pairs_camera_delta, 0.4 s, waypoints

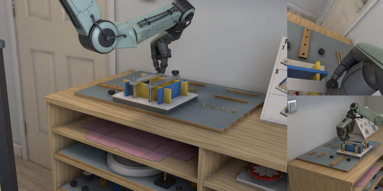R 64 -110 1558, 0 95 30, -43 -27 86, 8, tips 20 36 149, 22 74 150, 8 52 87, -13 49 77. Base. Camera 495, 0 -95 -31

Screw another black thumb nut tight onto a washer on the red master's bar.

position x=+1 y=+0 z=+1 rotation rx=+0.1 ry=+11.9 rz=+3.5 grip=-8 thumb thumb_x=+2 thumb_y=+28 thumb_z=-9 index index_x=+3 index_y=-23 index_z=-9 middle middle_x=+0 middle_y=+0 middle_z=-6 ring ring_x=+0 ring_y=+1 ring_z=-5 | base forward=+0 left=+0 turn_left=+0.0
